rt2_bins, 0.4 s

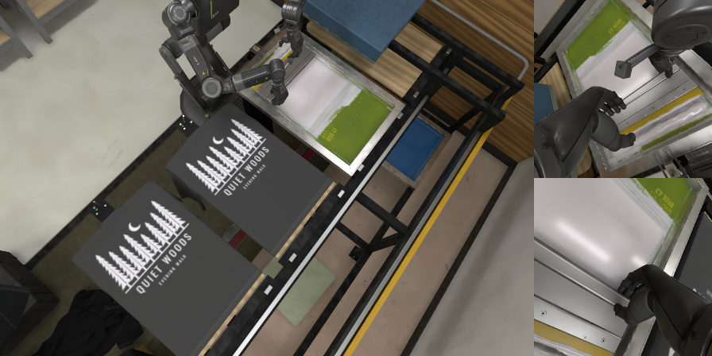R 481 -61 37, -44 0 -90, 90 1 -44, 22, tips 15 29 123, 21 65 125, 4 66 125, -12 64 121, -27 65 109. L 410 86 183, -39 0 -92, -92 -1 39, 51, tips 15 -14 124, 21 -80 125, 4 -80 125, -13 -81 121, -27 -82 109. Base. Camera 957 -932 1568, -14 31 -94, 77 63 9

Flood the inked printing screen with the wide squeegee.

0 123 128 144 129 77 128 239 128 130 128 128 127 128 128 127 128 128 128 128 128 126 128 128 128 128 128 128 128 121 128 128 128 128 128 128 128 128 128 128 128 128 128 128 128 128 128 128
